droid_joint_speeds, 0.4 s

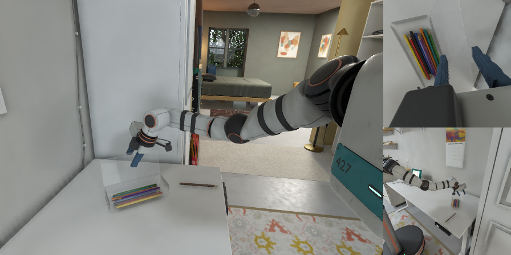R joints 37 40 47 -147 64 117, 560 -452 123, 44 -18 -88, 50 -77 41, 50. Torso joints 768. Camera 324 250 515, 4 -94 -33, -100 -6 4

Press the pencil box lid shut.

[-0.54, 0.08, 0.87, 0.07, 0.27, 0.53, 0.62, 0.000]
